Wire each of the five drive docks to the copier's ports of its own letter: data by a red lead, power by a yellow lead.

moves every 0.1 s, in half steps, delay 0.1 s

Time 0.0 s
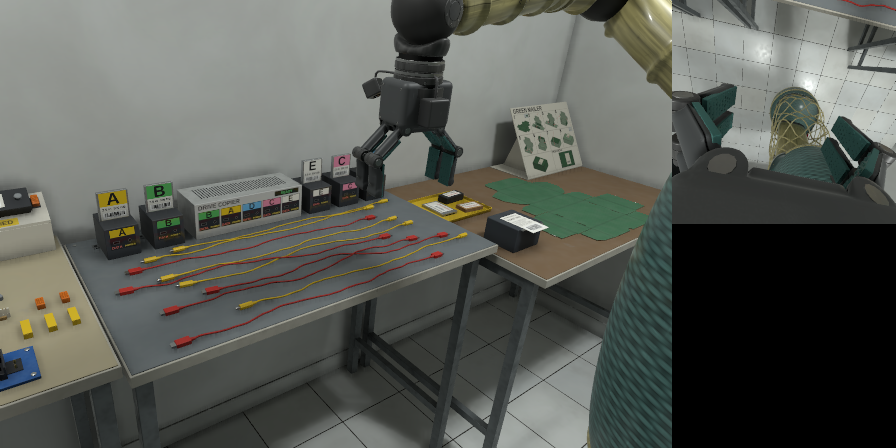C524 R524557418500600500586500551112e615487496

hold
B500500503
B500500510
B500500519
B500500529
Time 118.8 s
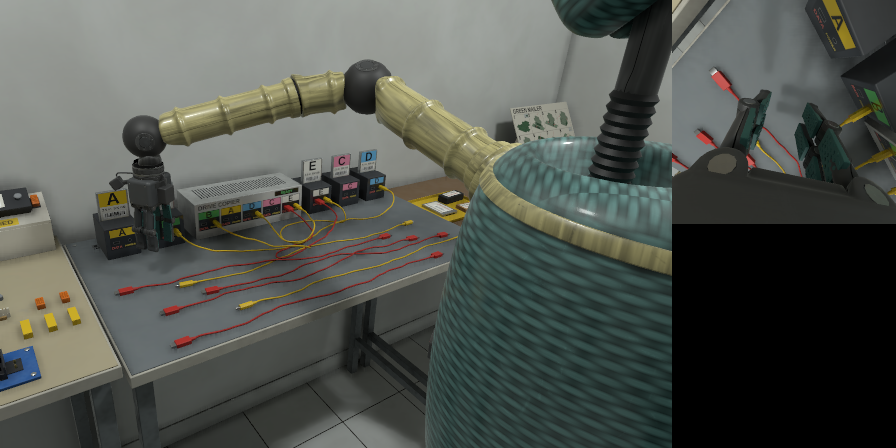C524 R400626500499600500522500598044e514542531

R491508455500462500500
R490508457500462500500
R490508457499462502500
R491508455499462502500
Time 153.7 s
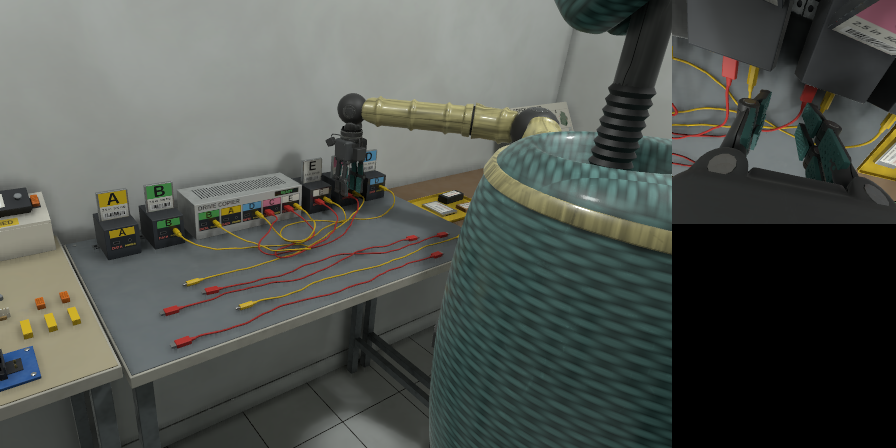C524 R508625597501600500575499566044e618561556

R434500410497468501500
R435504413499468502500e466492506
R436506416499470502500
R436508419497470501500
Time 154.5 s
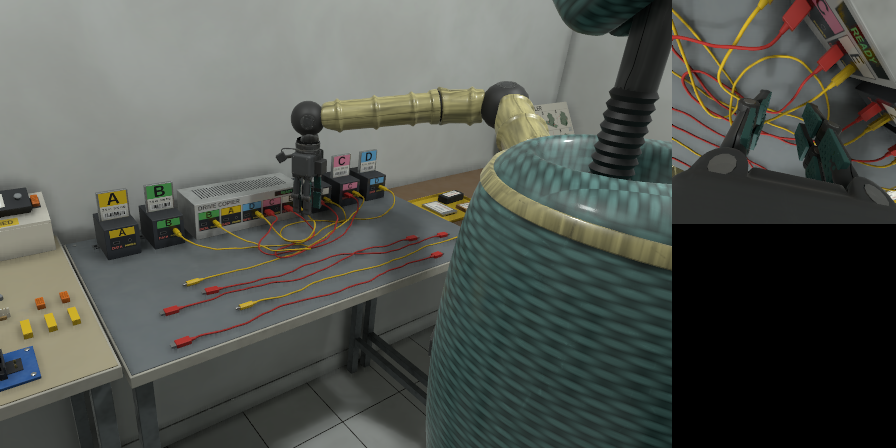C524 R479625558502600501538498593044e595550557

R441514426496470502500
R437506417497470501500
R434502410500470500500e425482493
R435502409501468503500
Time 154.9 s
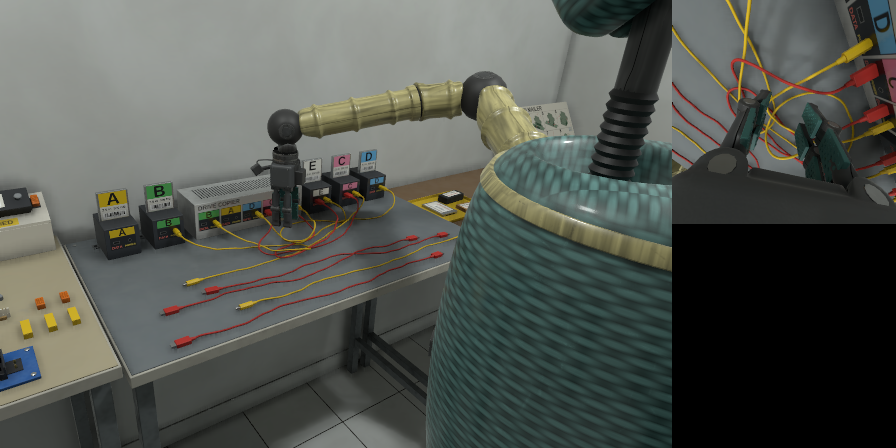C524 R466628542501600500516500599044e579545556

R436504411499468502500
R436504416499470502500
R438508420499472502500e421486481
R439508418499470502500e417496479
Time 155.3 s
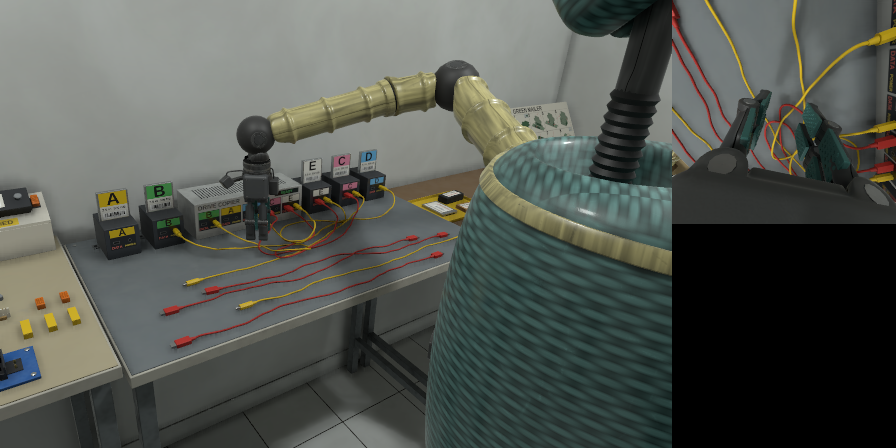C524 R452629522501600501492500600044e562541552

R437504414499470502500e415496475
R437504414499470502500e415492471
R438504415499470502500e420492470
R446504426500474500500e427498471
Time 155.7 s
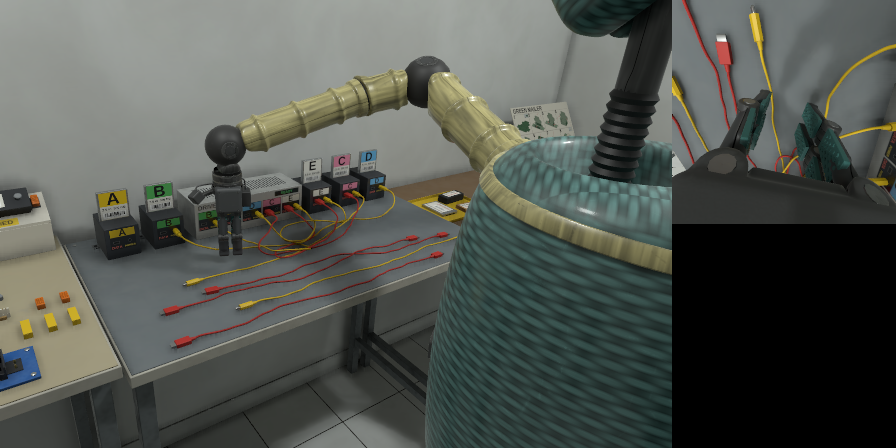C524 R438630504500600500470500595044e543539546

R453504438500478500500
R466504455
R478502471499496502500
R489498487
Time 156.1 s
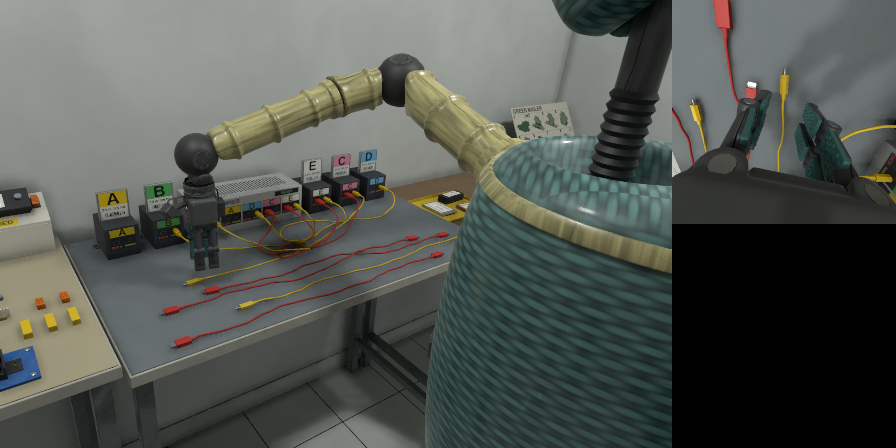C524 R429632492501600500458500591044e532539541

R498498496
hold
hold
hold
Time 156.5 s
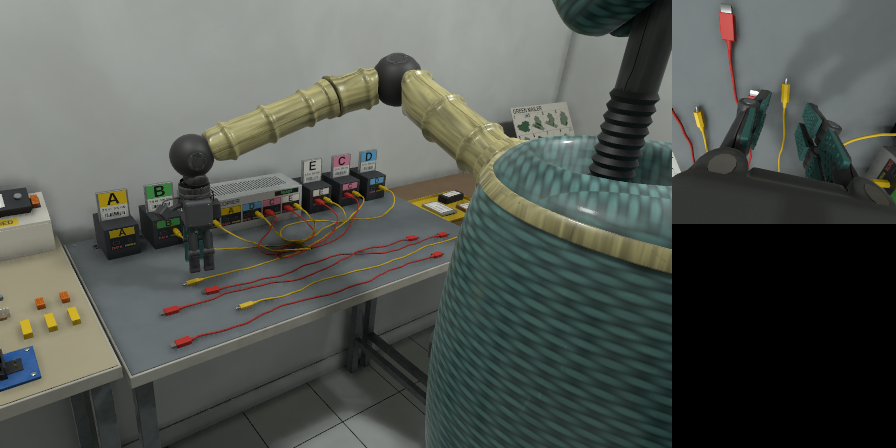C524 R428631491500600500457500590044e532539541

hold
R502500501
hold
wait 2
R500508500500486500477
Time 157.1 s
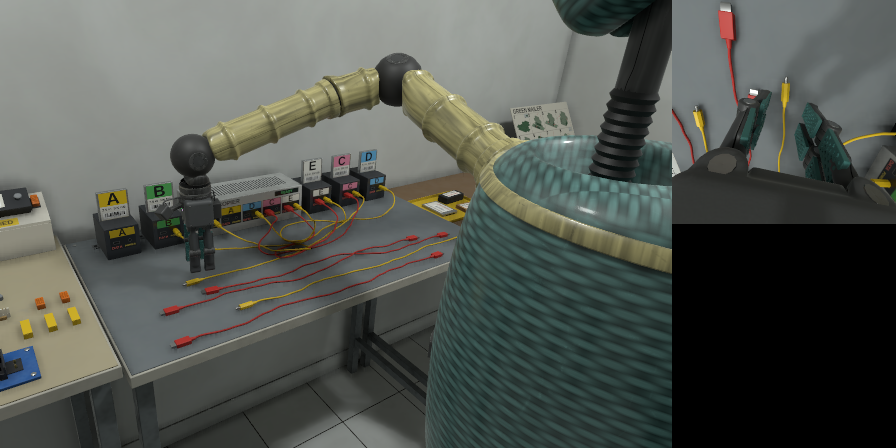C524 R428631491500600500457500590044e532539541

R497518501500472500500e496516502
R497526501500470500500e494522503
R497528501500474500500e492522502
R498532499500484500500
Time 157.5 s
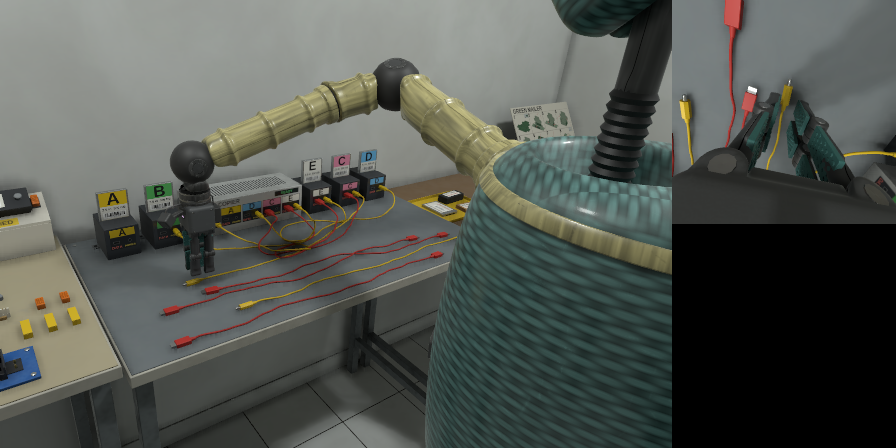C524 R428636492500600500440500580021e531543541

R499534497
R499530497
R500522500
R500510500
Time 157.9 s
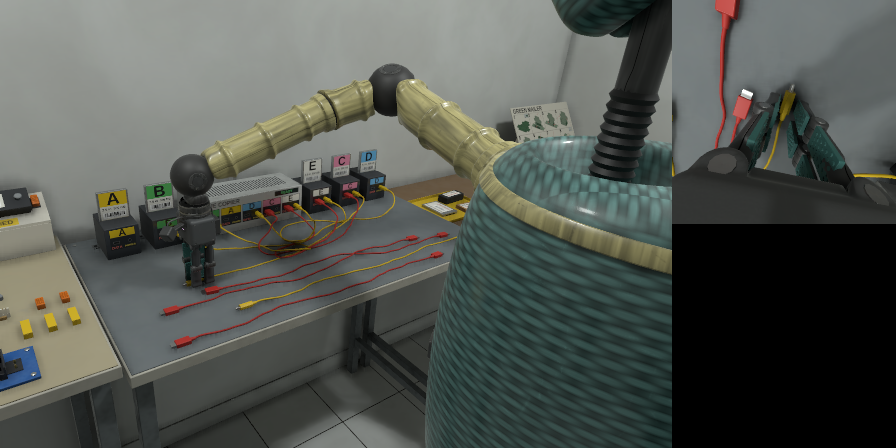C524 R428643491500600500438500579021e530545541

R500506500500500500490
R500506500501500498479
hold
hold
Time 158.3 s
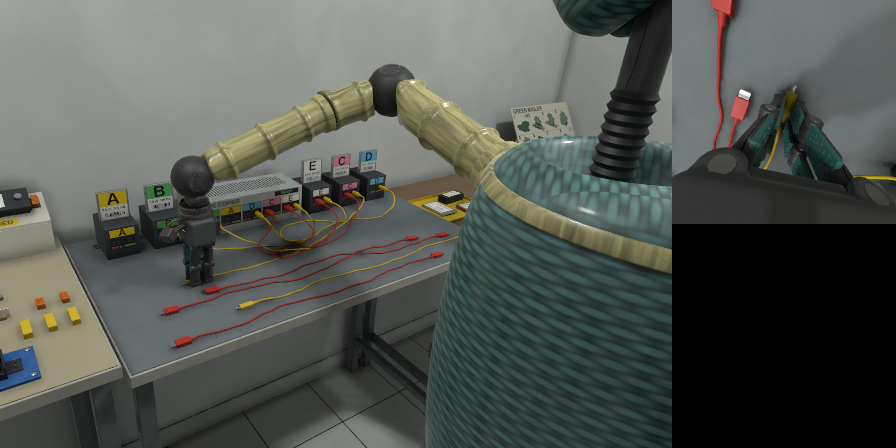C524 R428643492500600500438500579011e529545541

hold
hold
R501484498
R503464499e511486502
R508444510500510500500e524482507
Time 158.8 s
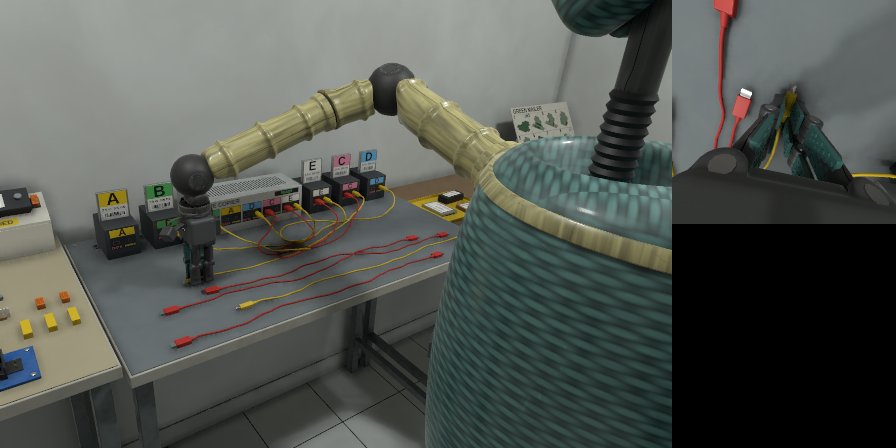C524 R428639492500600500438500579011e530543541

R516444524500522500500e535478511
R525456540500530500500e544482516
R531474550500536500500e549490519
R537486556500538500500e552496521
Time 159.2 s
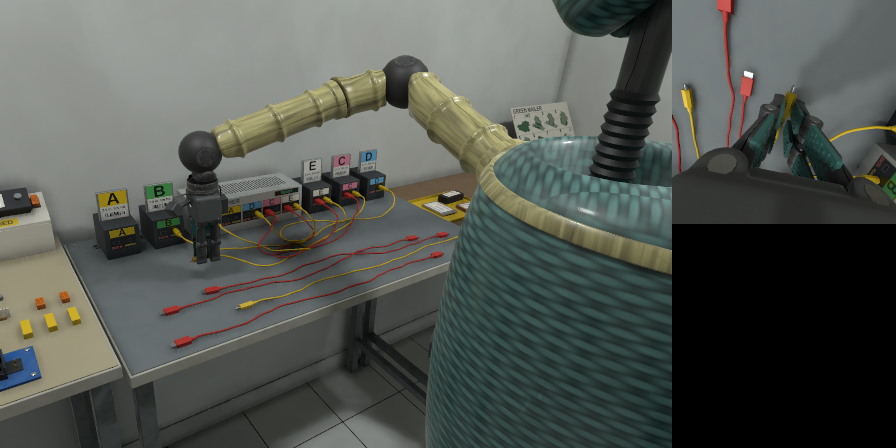C524 R433630499500600500456500590011e540540545

R538492557500538500500e553498520
R538494557501540498500e552500519
R538496557501540498500e550502518
R537496559500538500500e550506518
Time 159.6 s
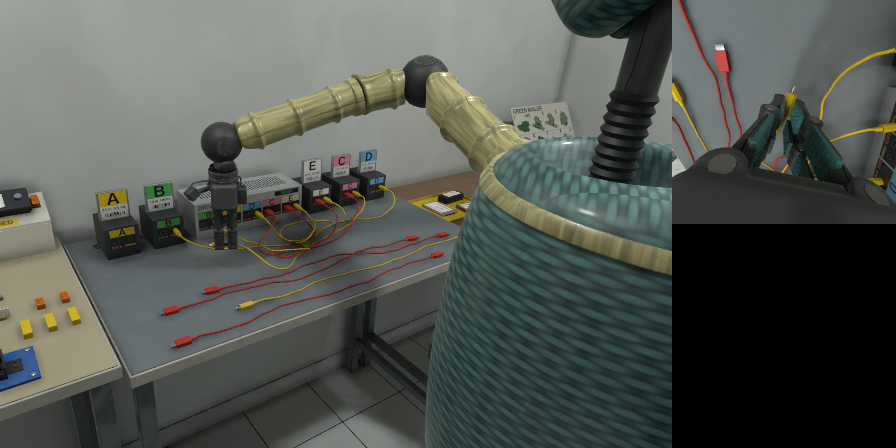C524 R441629512500600500485500599011e551540549

R537496559500538500500
R537496559500538500500
R537496556501538498500
R537496556501538498500e548508512
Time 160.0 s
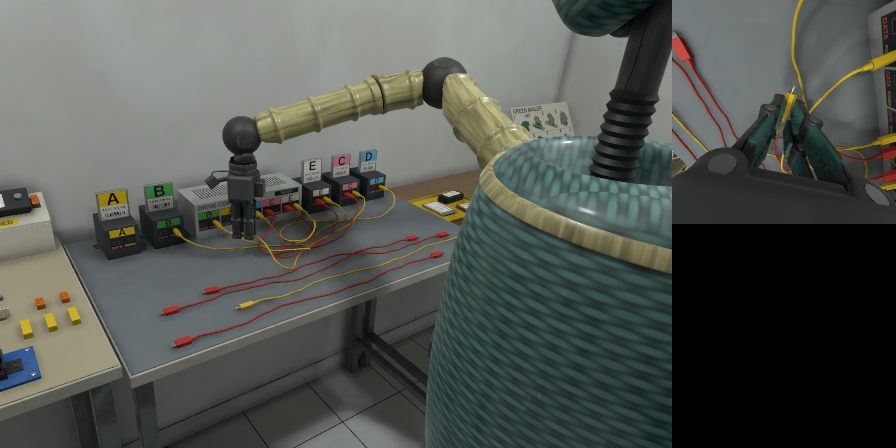C524 R449628525500600499513501599011e563541552

R537494556501538498500e550514513
R537496559500538500500
R537496559502538501500
R537496556503538499500
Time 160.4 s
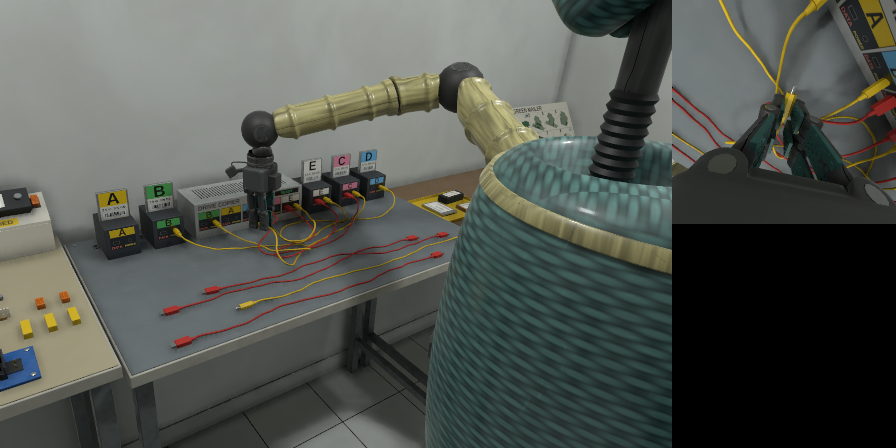C524 R457627538500600499541501591011e574543555

R537494556501540498500
R538496557500540500500e544516507
R537496559500538500500e544520507
R535498560501538498500
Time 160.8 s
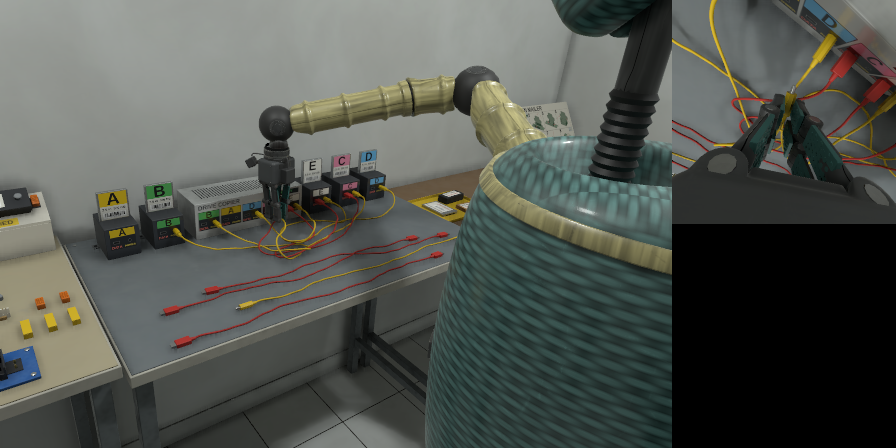C524 R466627551500600499566501575011e584546556

R530498559501536498500
R519502558501526498500
R508506553502514501500
R493518544502506501500
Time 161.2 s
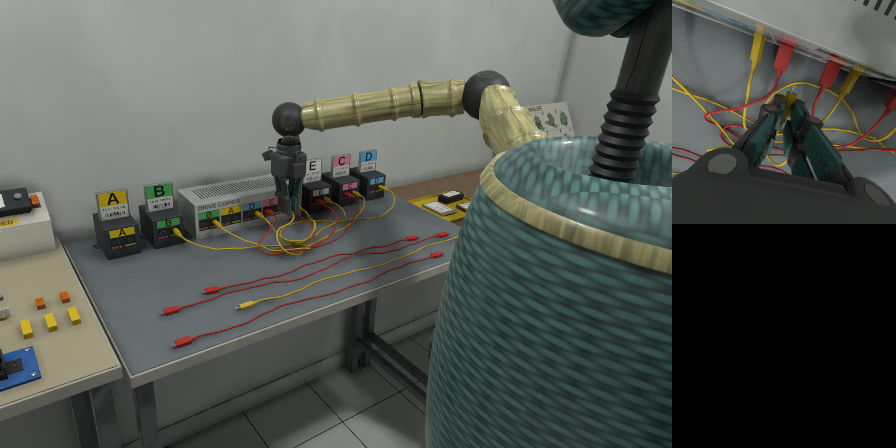C524 R470627564500600499580501560011e588547557

R482530534
R484532519e478510501
R491524507e492512502
R499512502
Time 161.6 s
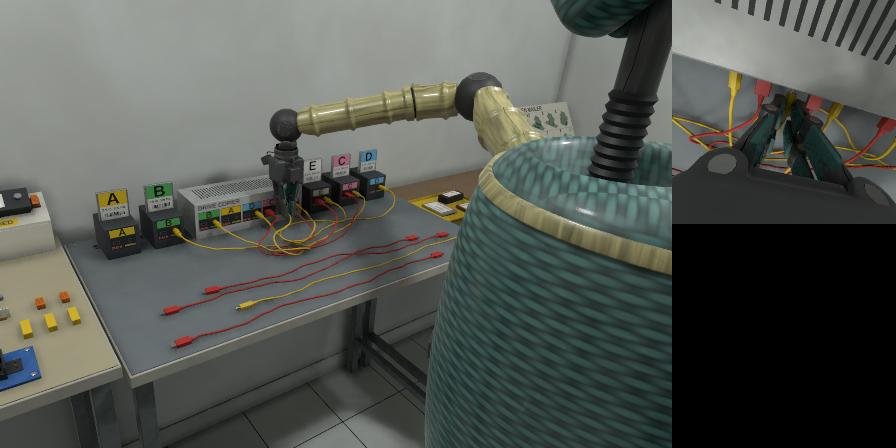C524 R467634569500600500580500560011e584549557

hold
hold
hold
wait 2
R497498498
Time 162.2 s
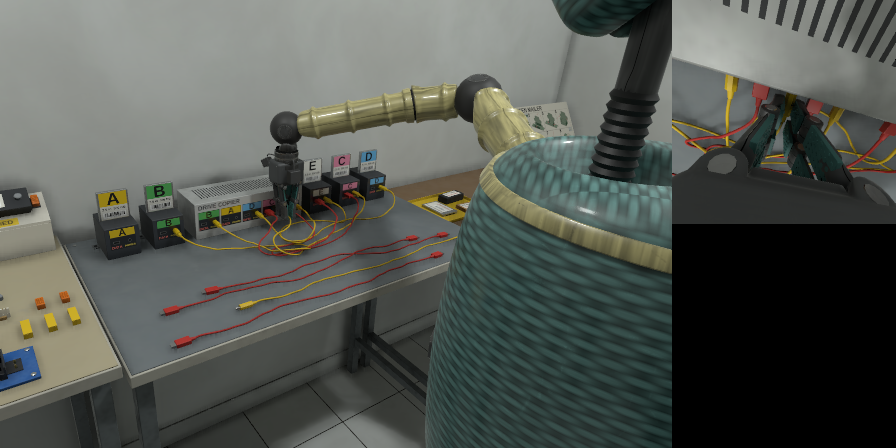C524 R467634569500600500580500560011e584549557

hold
R499498497
hold
hold
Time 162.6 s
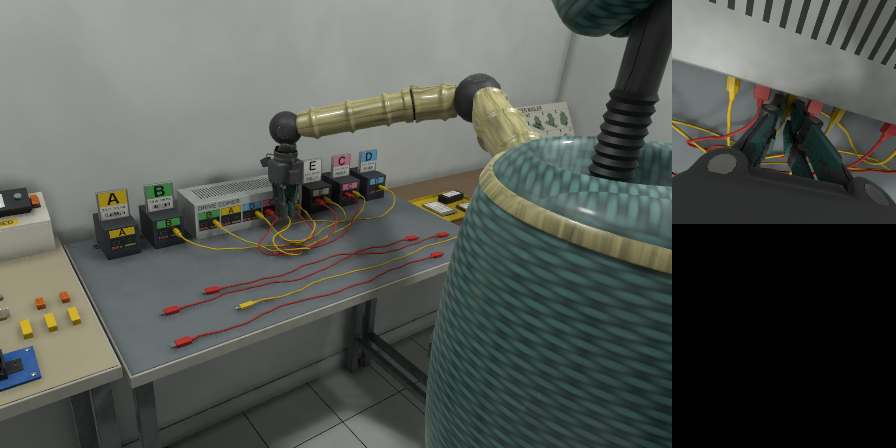C524 R467634569500600500580500560011e584549557

hold
R498498499
R496498502
R494498503
R493498505
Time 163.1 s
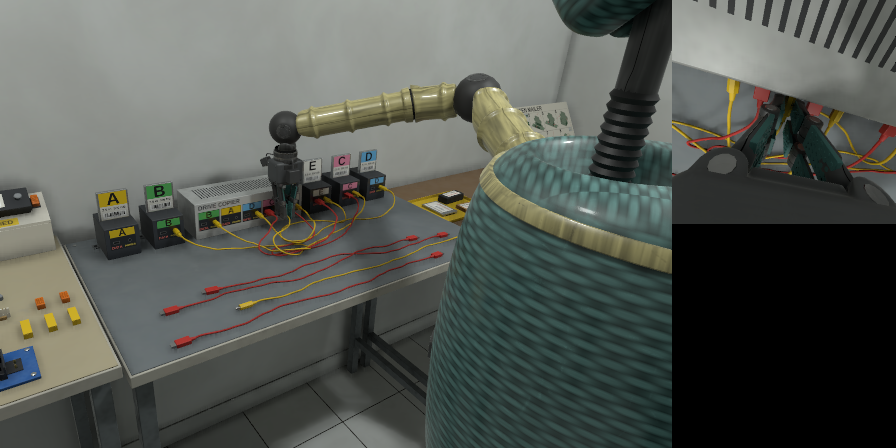C524 R466634570500600500580500560011e583549557

R494498506
R493498508
R494500510
R493500512
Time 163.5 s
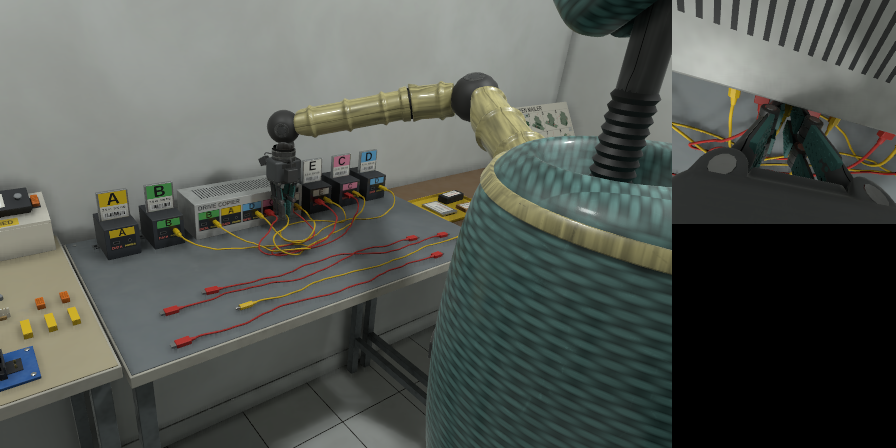C524 R465634571500600499580500560011e581548557

R492500514
R489500515
R488500516
R488500516
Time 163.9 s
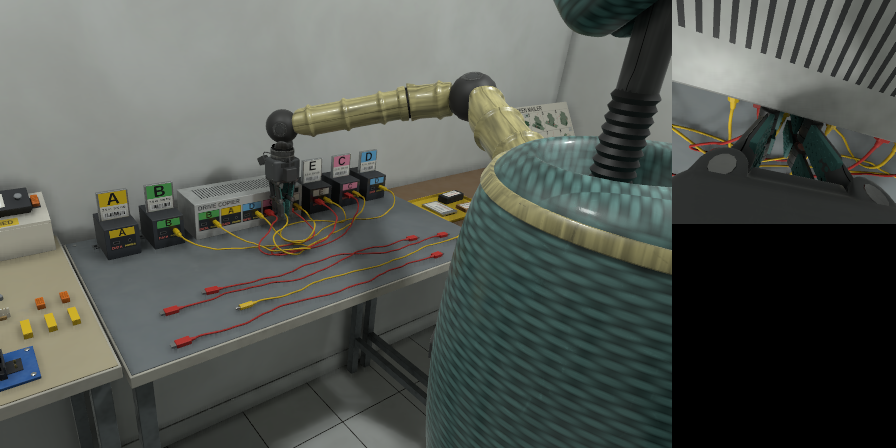C524 R465634572501600499580500560011e580548556

R499502502500500500500
R500502500502500501500
hold
hold
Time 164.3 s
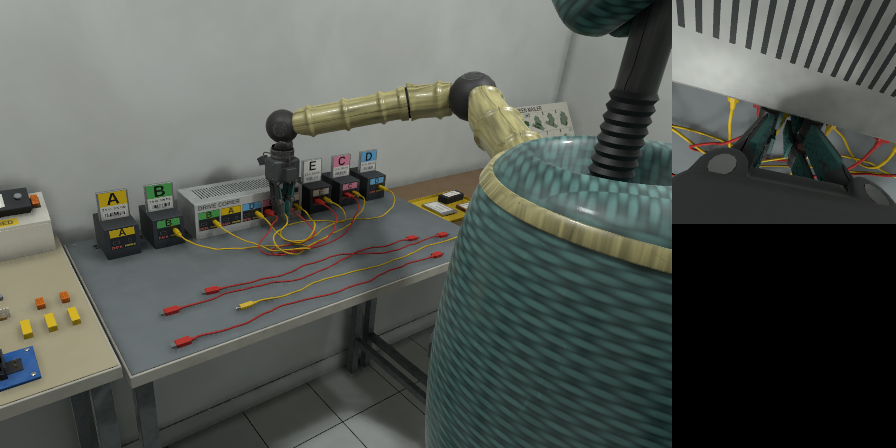C524 R465634572500600499580500560011e580548556

hold
hold
R500500500
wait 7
R500498500500500500510
R501498498500500500506
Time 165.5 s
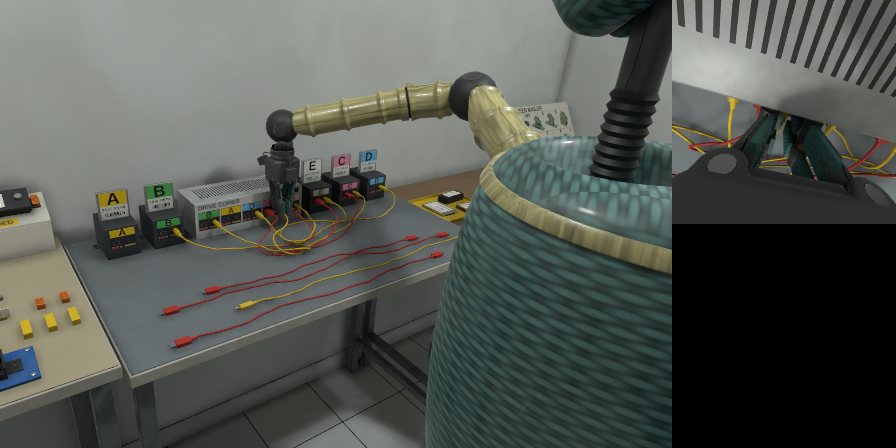C524 R465634572500600499580500560011e580548556

hold
R499500497
hold
R499488497502500501500
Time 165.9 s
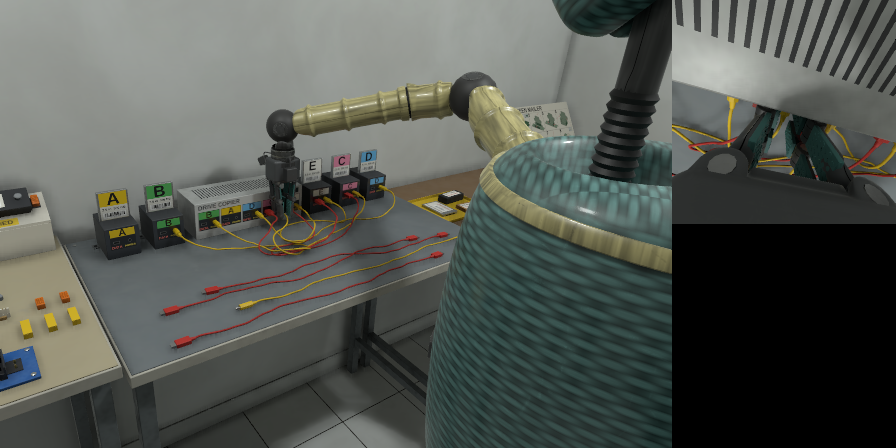C524 R465634572500600499580500560017e580548556

R501470498
R500460488
R494462471500500500527
R487472451501494498500
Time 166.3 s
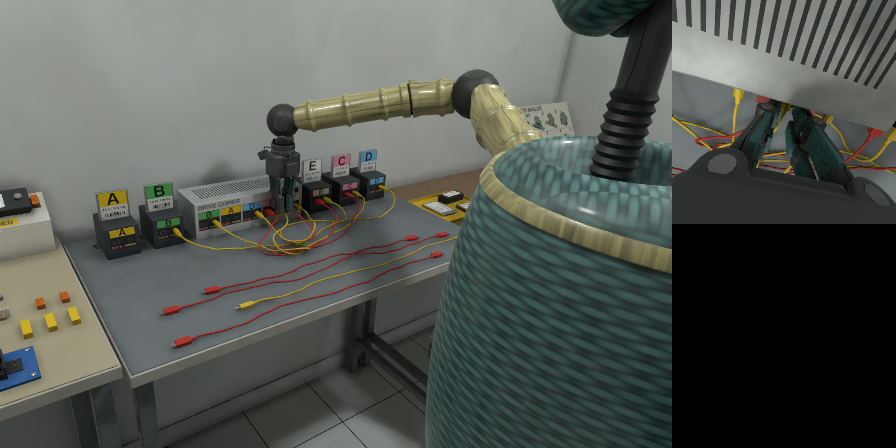C524 R465628570500600499580501560017e582545556

R481484433500486500500e488492497
R479494425500476500500e483494497
R480498423500468500500e479494497
R479496425500464500500e477492496
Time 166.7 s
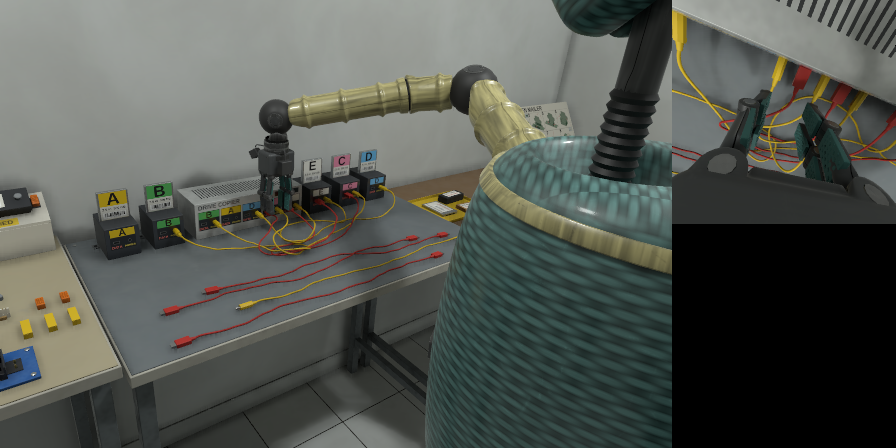C524 R461625556500600500571500570044e578543555

R479500425500464500500e477492496
R479502425500462500500e471492494
R479504425498462499500e471492494
R479506425498464499500e469490493
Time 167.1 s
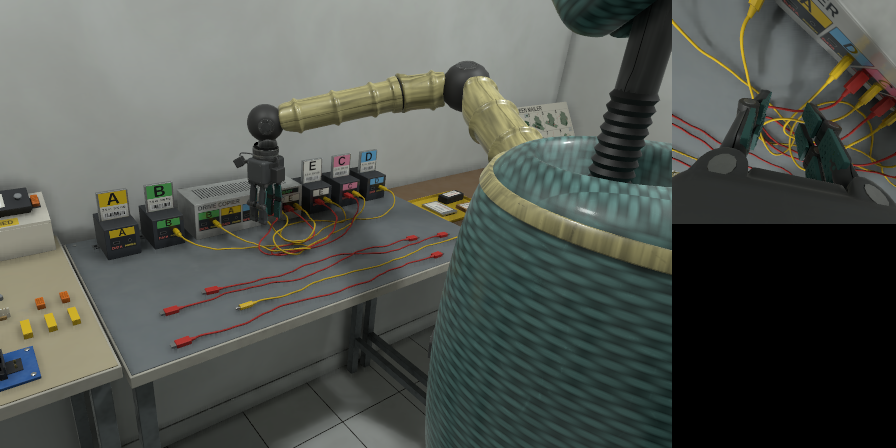C524 R456625540500600501549499587044e572541554

R479506425499464502500e467492492
R479506425499462502500e463496492
R481506426500462500500e461494491
R479506425500464500500e459492490
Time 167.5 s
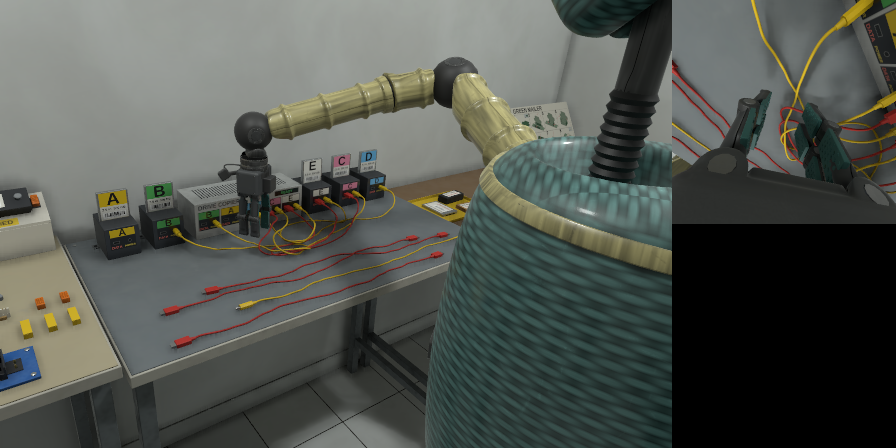C524 R452627524500600500523500597044e564539552

R479506425500464500500e458494489
R479506425497464501500e457494486
R479506425497464501500e455494485
R479506425500464500500e455494485
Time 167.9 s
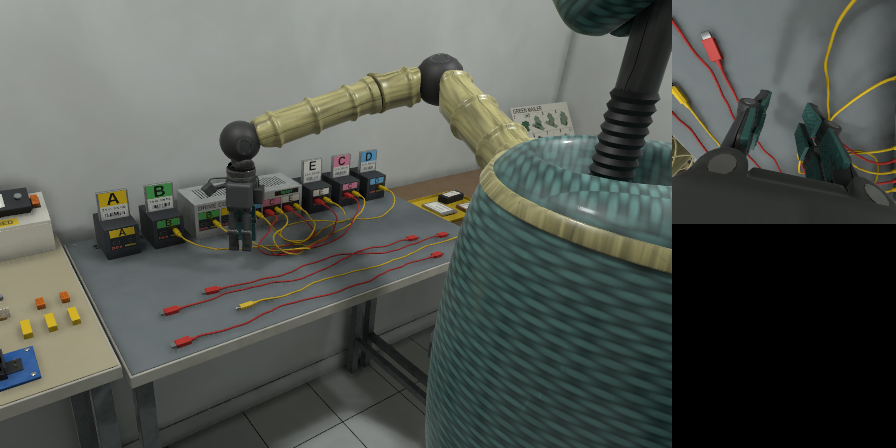C524 R447628507500600500495500600044e554538549

R479506425500462500500e452496483
R480508428500464500500e452498483
R480506431499466502500e455498483
R484504440499472502500e461498484
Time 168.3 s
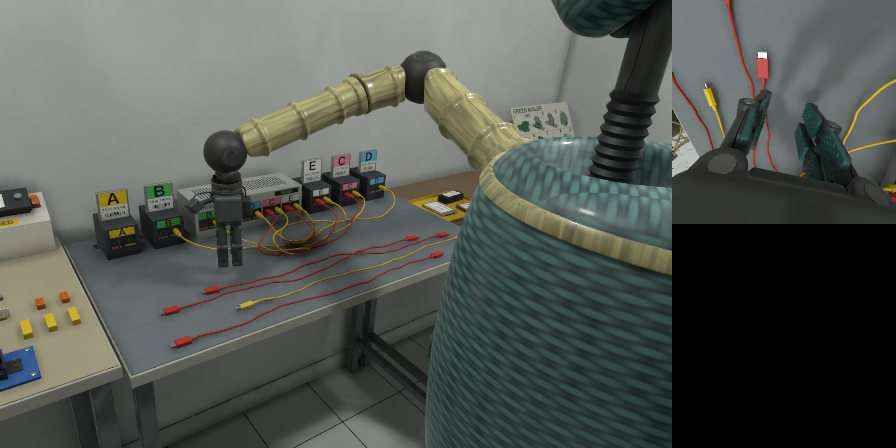C524 R443630492500600500468499595044e543537545

R490504454500484500500
R493502473500492500500
hold
hold
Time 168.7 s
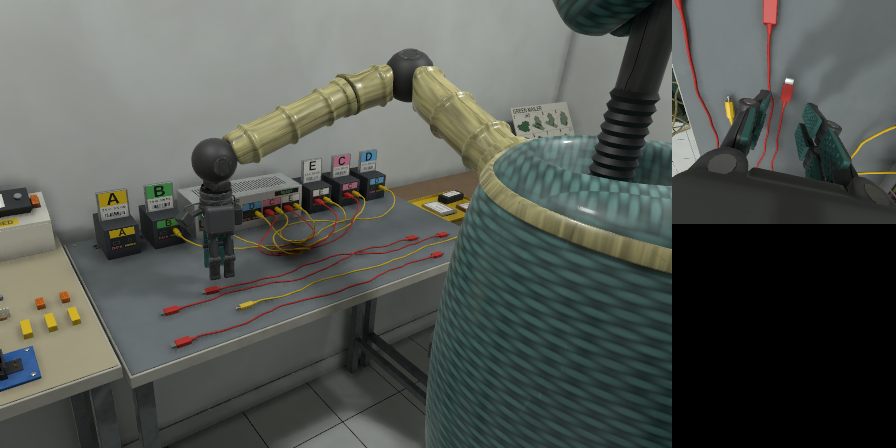C524 R441631483499600501457499590044e538536543

hold
hold
hold
hold
hold
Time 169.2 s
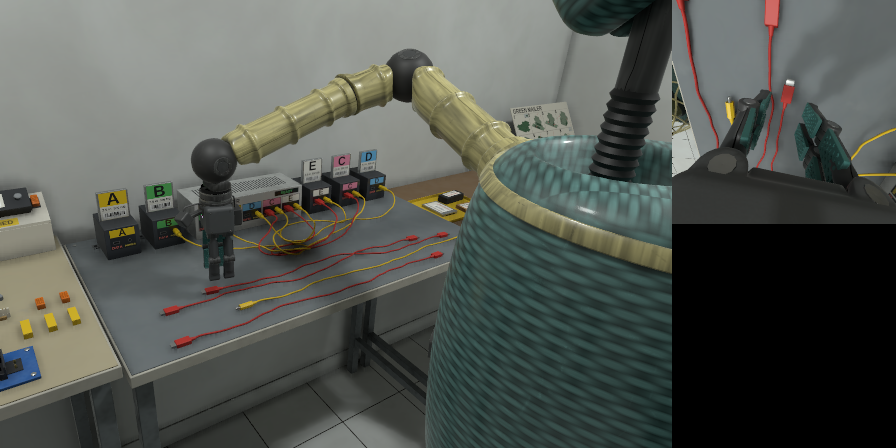C524 R441631483499600500457499590044e539536543

R499518502498492499480
R497534505498486499500
R497542505500490500500e492522502
R499542502e492522502
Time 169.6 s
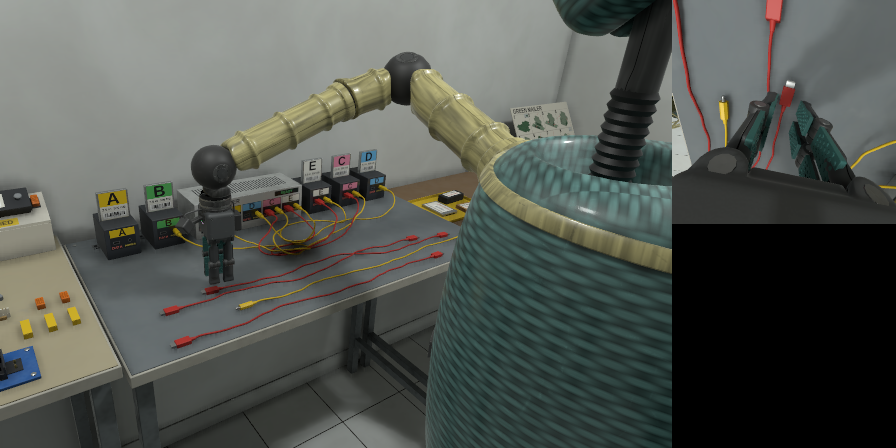C524 R440637484500600499451500587024e537539543

R501534498e492518502
R500520500
R500510500
hold
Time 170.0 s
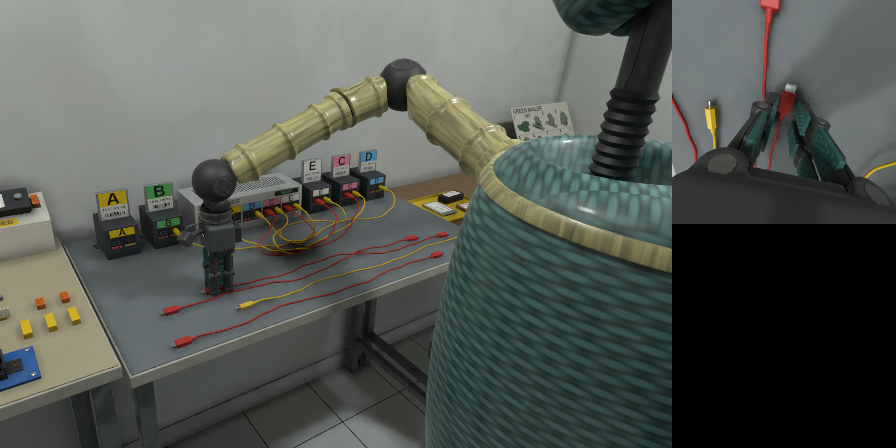C524 R440642484499600500451500587024e536542544

hold
R500504500500498500476
hold
hold
hold
